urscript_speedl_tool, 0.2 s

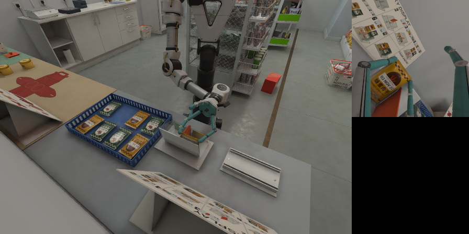R 42 451 411, -54 0 -84, -74 -48 48, 127, tips 0 -49 199, 95 55 194, -43 25 200. Base. Camera 617, -2 68 74, 100 3 0

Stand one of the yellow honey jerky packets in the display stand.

speedl(in_tool([-0.017, -0.006, -0.006, 0.00, 0.00, 0.00]), a=5)
rq_move(92)
set_thumb([0.000, -0.041, 0.004])
set_index([0.000, 0.000, 0.000])
set_middle([0.000, 0.000, 0.000])
set_base([0.000, 0.000, 0.00])
